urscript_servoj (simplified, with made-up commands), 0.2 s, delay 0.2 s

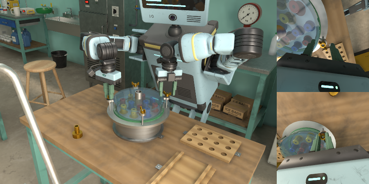R joints 127 24 -88 91 -80 95 -114, 514 -85 1030, 0 0 -100, 4 -100 0, 17. L joints 152 32 -106 132 -64 73 142, 323 103 1030, 0 -1 -100, -76 65 -1, 51. Torso joints 412. Base. Camera 1208 618 1522, -71 -55 -43, -62 79 1
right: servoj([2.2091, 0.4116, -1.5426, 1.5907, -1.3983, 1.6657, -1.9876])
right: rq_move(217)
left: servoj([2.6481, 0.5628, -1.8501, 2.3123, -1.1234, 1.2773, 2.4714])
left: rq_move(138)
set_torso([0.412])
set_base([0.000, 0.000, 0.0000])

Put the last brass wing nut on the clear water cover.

right: servoj([2.2399, 0.4108, -1.5913, 1.5849, -1.3661, 1.6275, -1.1104])
right: rq_move(237)
left: servoj([2.6467, 0.5646, -1.8515, 2.3128, -1.1248, 1.2768, 2.4700])
set_base([0.000, 0.000, 0.0001])
